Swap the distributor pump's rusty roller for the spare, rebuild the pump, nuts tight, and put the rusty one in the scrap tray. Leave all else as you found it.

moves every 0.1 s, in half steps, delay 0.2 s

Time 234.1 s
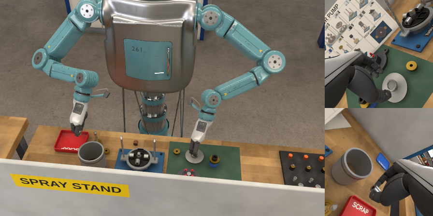C546 R421762473482598503481500402005t516533624i516563625m507545563e378727541 L538782468500600500536500593044t515482624i524424626m506424625e611711518

R604506511500428497500e511500473
R604506511500428497500e516502470
R602508512501428498500e521502463
R601508511500428500500e528498456
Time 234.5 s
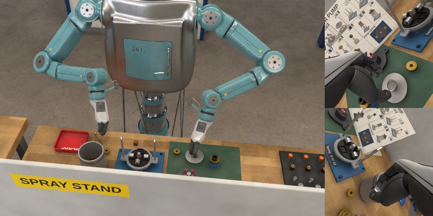C546 R441763475483598496527500404005t516533624i516563625m507545563e381728536 L538783467500600500536500593044t515482624i524424626m506424625e610711518

R596508505500426500500
R586510494501426498500
R575518473501426498500
R563526453501428498500
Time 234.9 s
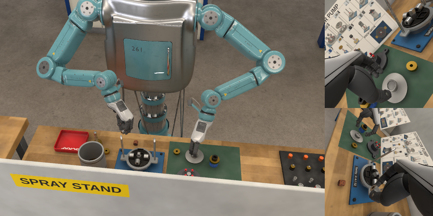C546 R465765477488598486577501437005t516533624i516563625m507545563e387728527 L538783467500600500536500593044t515482624i524424626m506424625e610711518

R540538447500444497500
R519548457500464497500
R506546477501482498500
R500532490
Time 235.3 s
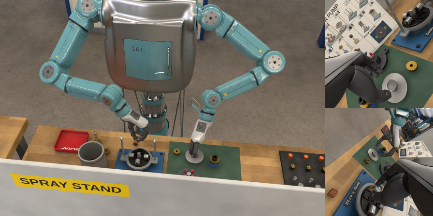C546 R479771469496598483598501481005t516533624i516563625m507545563e394723514 L538783467500600500536500593044t515482624i524424626m506424625e610711518

R500518497
hold
hold
hold
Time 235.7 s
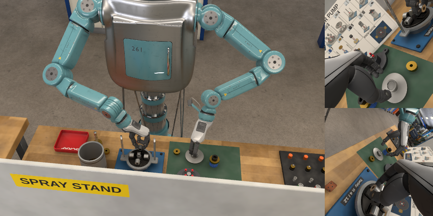C546 R480779466498599483599500489005t516533624i516563625m507545563e397724512 L538783467500600500536500593044t515482624i524424626m506424625e610711518

hold
hold
hold
L501500498
Rt500508498
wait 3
R498504499
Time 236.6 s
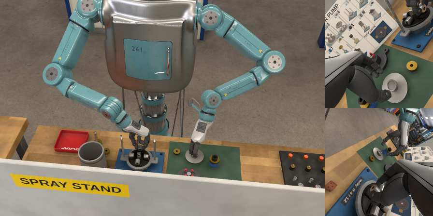C546 R480779466498599483599500489006t516533624i516563625m507545563e397724513 L538783467500600500536500593044t515482624i524424626m506424625e611711518

R497506498
R497508500
R499508502
R500508500
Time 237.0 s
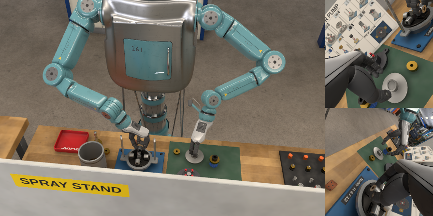C546 R479779465498599483599500489006t516533624i516563625m507545563e397724513 L538783467500600500536500593044t515482624i524424626m506424625e611711518

R501506498
R500506500
R500506500
R500504500
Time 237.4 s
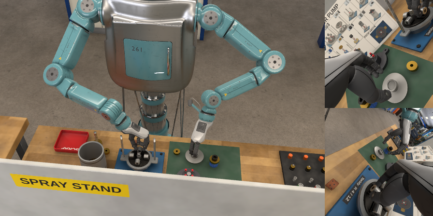C546 R479781465498599483599500489006t516533624i516563625m507545563e397725513 L538783467500600500536500593044t515482624i524424626m506424625e611711518

hold
L500500500
hold
Rt500505499i500496499 L499506502
Rt500501500i500500501 L499516502
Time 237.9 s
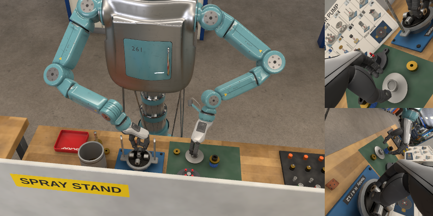C546 R479782465498599483599500489006t516532624i516562625m507545563e397725513 L538783467500600500536500593044t515482624i524424626m506424625e611711518

Rt500499500i500501500 L497526500499502502500
Rt500499500i500502500 L497538500
Rt500498500i500503500 L499538502t500494500i500505500m500505500
Rt500498500i500504500 L499530502
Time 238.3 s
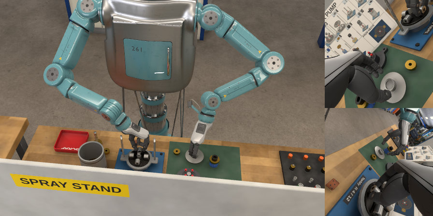C546 R479782465498599483599500489008t516531625i516563625m507545563e397725513 L538786467500600500536500593044t515482624i524424626m506424625e610713519

R500494500t500493500i500507500m500499504 L499520502i500505500m500505500
R500482500t500494500i500508500m500500506 Lt500496500i500506500m500505500
R494464501500502500500t500499500i500501500m500500506 Lt500496500i500505500m500505500
R485450506500506500500i500497500m499500506 Lt500496500i500506500m500505500
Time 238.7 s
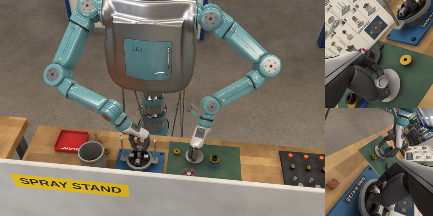C546 R479781466498599483599500489013t516528625i516567625m507544564e397725513 L537792468500600500536501593034t515477624i524429626m506429625e608716520

R462456516503518500500m499499505 Lt500499500i500501500m500505500
R428476527507536498500i499498500m500500502 Lt500495499i500503499m500502499
R406494535511546496500m500500502 Lt501485496i499508498m500506497
R398500539511548496500t499500500 Lt502476492i498512496m500510495
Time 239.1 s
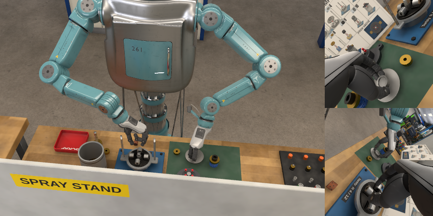C546 R475773467497599484599500483014t516526625i516568625m506543572e392722515 L537792467500600499536501593027t515475625i524433626m506433626e608716520

R399502540509548495500m500500502 Lt503474491i498513496m500511495
R400502538509548495500 Li498514496m499512496
R402502537509546495500
R407500533508542493500 Lt502482495i499511497m500509497
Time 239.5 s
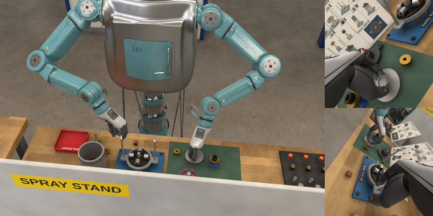C546 R457772474496600491589499454014t515527625i515568625m506543573e376720531 L537793468500600499536501593024t515473624i524434625m506434625e608716520

R425500527507534495500 Lt502483495m500508497
R449502519504524498500
R474502510501514498500 Li498510497
R489500504
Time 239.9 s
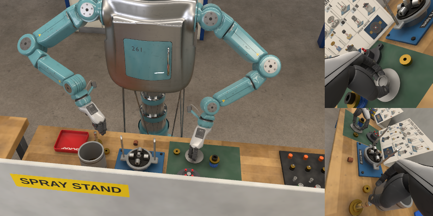C546 R435772483500600499567499426014t515527625i515568625m506543574e365711547 L537792468500600499536501593024t515473624i524434625m506434625e608716520

hold
hold
hold
L500486500
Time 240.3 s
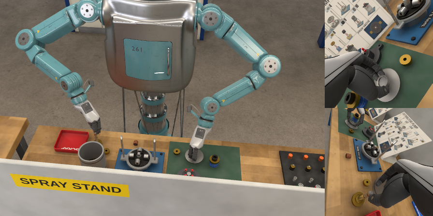C546 R431772484500600499562499422014t515527625i515568625m506543574e363709550 L537792468500600499536501593024t515473624i524434625m506434625e608716520

L497472500
L475458506t502481495i498511497
L448450517
L422458527t502478493i498512496m500509496e466530475
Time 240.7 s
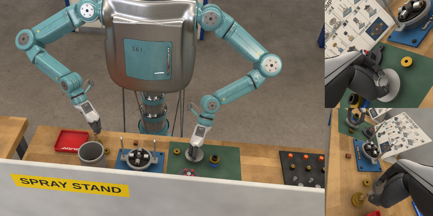C546 R432772484500600499562499422014t515527625i515568625m506543574e363709550 L537789468500600499536501593024t515473624i524434625m506434625e609715519

L408470532t503476492i499514496m500511496
L400476536t503475492
L399476534
L398476532e412556473
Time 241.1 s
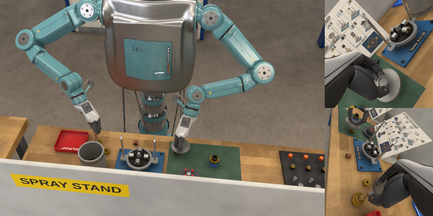C546 R431772484500600499562499422014t515527625i515568625m506543574e363709550 L522782473500600499536501593024t515473624i524434625m506435625e602721515

L399474522e405546468
L403470497e402532463
L410466469502500501500e407516457
L426462439e422496451
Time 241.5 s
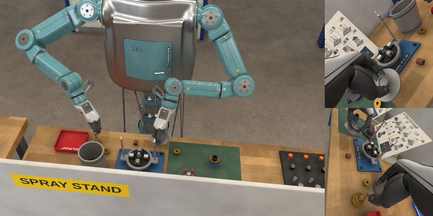C546 R431772484500600499562499422014t515527625i515568625m506543574e363709550 L498776479500600499536501593024t515473624i525434625m506435625e583733510

L443466421e437484450
L455476418e450480457
L463488427e459482468
L478506454
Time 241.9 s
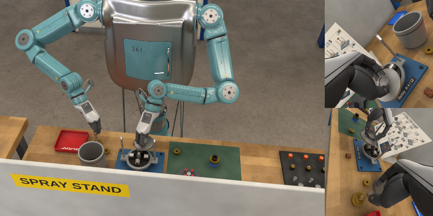C546 R431772484500600499562499422014t515527625i515568625m506543574e363709550 L483769466500600500536500593024t515473624i525434626m506435625e566734500

L492518481
L500516497
hold
hold
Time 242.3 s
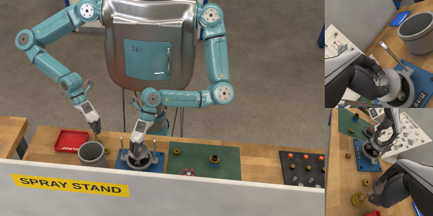C546 R431772484500600499562499422014t515527625i515568625m506543574e363709550 L479771457500600500536500593024t515473624i525434626m506435625e560732496

hold
L503500500
L503504500
L503506500
L502506501
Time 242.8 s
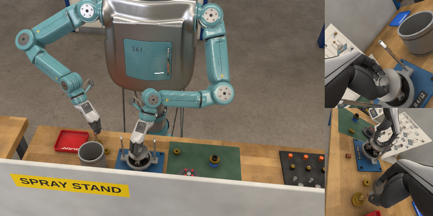C546 R431772484500600499562499422014t515527625i515568625m506543574e363709550 L479772457499600500536500593024t515473624i525434626m506435625e560732496

L500508500
L500508500
L500508500
L500510500t503475491i497515495
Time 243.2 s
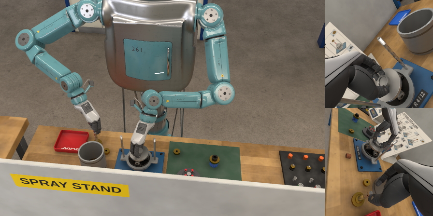C546 R431772484500600499562499422014t515527625i515568625m506543574e363709550 L479773457499600500536500593024t515473624i525434626m506435625e560732497

L500508500
hold
hold
R500510500 L500502500t502487497i499507498m500506498
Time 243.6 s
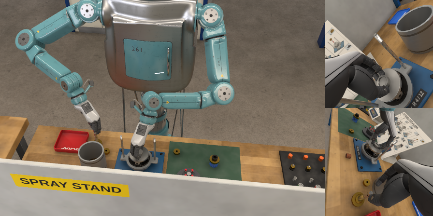C546 R431772484500600499562499422014t515527625i515568625m506543574e363709550 L479775457499600500536500593024t515473624i524434625m506435625e560733498

R499520502502500501500 Lt500500501i501500500m500501500
R497530500 Lt500501500i500499500m500499500
R497534500t500504500i500498500 Lt500501500i500498500m500498500
R499532502t500506500i500496500 Lt500501499i499498500m500497500
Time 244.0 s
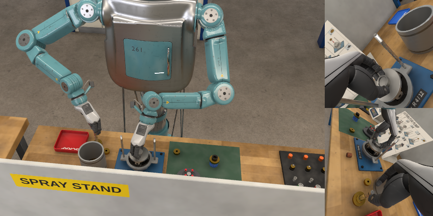C546 R431774484500600500562500422014t515527625i515568625m506543574e363710550 L479776457499600500536501593025t515474625i525434625m506435625e560733498

R502522501i500496500 L500500500t500502500i500497500m500497500
R500512500t500505500i500496500 L500488500t500508500i500492500m500492500
Rt500505500i500496500 L502476504t500504500i500498500m500497500
Rt500505500i500496500 L509464517t500506500i499494500m500493500
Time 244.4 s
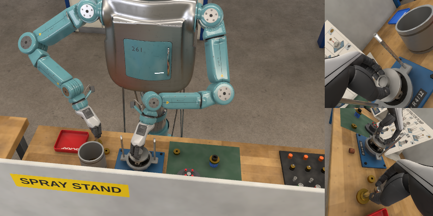C546 R431780485500600500562500422008t515531625i515565625m506543574e365713551 L479776457499600500536500593030t515476624i524431626m506432625e560733498

Rt500505500i501495500 L517462536t500506500i499493500m500493500
Rt500505500i501495500 L530480562m500493500e532504515
Rt500502499i500498499 L544502583e545512530
Rt501507497i501495498m500500499 L559512583e560512540
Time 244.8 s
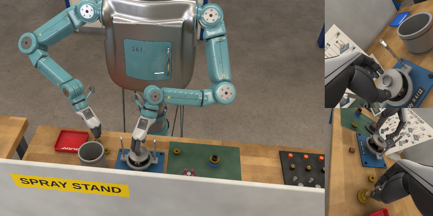C546 R431781485500600500562500422001t515536625i515561626m506543574e365713551 L481769461499600500536501593045t515483625i524424626m506424625e562733497

Rt501511495i501491496m500500497 L573514568501500498500e573502543
Rt501513495i502489496 L589512535e588482537
R501498498500498500500t501511496m500500497 L598510502e599464530
Rm500500497 L601508478e600448526
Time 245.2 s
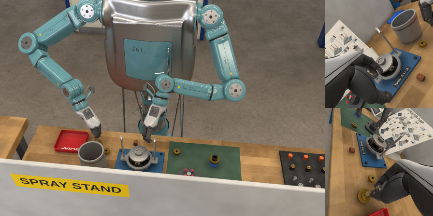C546 R431781485500600500562500422000t515537624i516560625m506544574e365713551 L491770476499600500536501593052t515486625i524420626m506420625e575734505

Rm500500497 L600508467e594438523
Rm500500497 L601506460
L599504459
Rm500500497 L599504459
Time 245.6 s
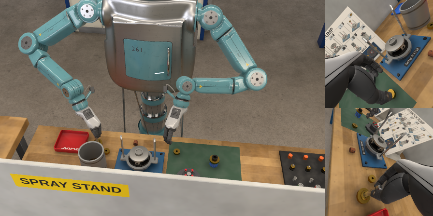C546 R431781484500600500563500422000t515538624i516559625m507544569e365713550 L515772475500600500536500593052t515487625i524420626m506420625e597724511

L599506459
L600506462
Rm500500497 L598506463
L589516466
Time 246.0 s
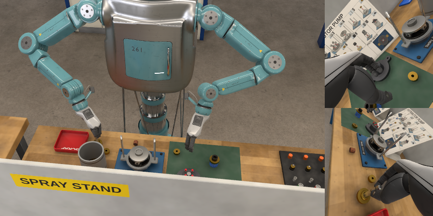C546 R431781484500600500563500422000t515538624i516559625m507544566e365713550 L536773466500600500536500593052t515487625i524420626m506420625e611709518

R500500500 L572526470498500499500
Rm500501499 L544532484
L518528494
L504518498
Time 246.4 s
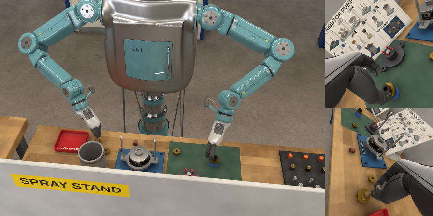C546 R431781484500600500563500422000t515538624i516559625m507544564e365713550 L553776459500600500536500593052t515487625i524420626m506420625e617700522

L500506500
hold
hold
R500488500
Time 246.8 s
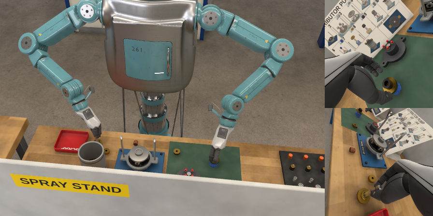C546 R431781484500600500563500422000t515538624i516559625m507545563e365713550 L557781458500600500536500593052t515487625i524420626m506420625e617701522

R504474501
R520458501500504500500
R543450501500506500500
R572454503500508500500e526532470
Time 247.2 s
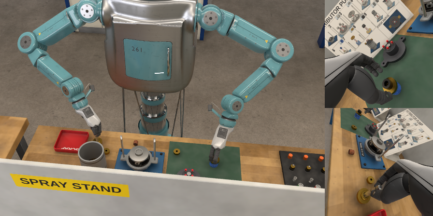C546 R432777484500600500563500422000t515538624i516559625m507545563e364712550 L557780458500600500536500593052t515487625i524420626m506420625e617701522

R592464504500510500500e546554458
R599470504500510500500
R598472502500510500500
R596468492500510500500
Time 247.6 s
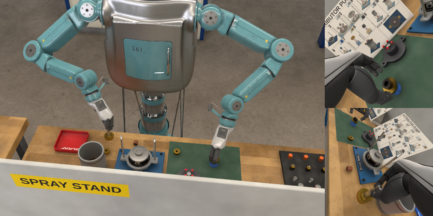C546 R448769485500600500558500418000t515538624i516559625m507545563e370719544 L557780458500600500536500593052t515487625i524420626m506420625e617701522

R593466482500512500500
R581462459500512500500
R564460439500512500500
R545460421500512500500
